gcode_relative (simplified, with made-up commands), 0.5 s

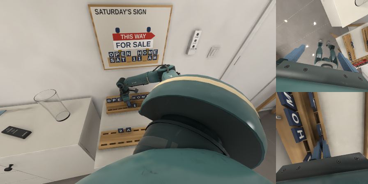R 419 -485 77, -12 -11 -99, -66 75 -1, 7. L 383 163 541, 0 0 -100, 0 -100 0, 110. Base. Head -58 40. Camera 74 -72 649, 41 -65 -64, -85 -53 0

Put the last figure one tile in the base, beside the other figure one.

T1 G91 G1 X0.2 Y1.3 Z-8.1 A0.0 B0.0 C0.0 S0.0
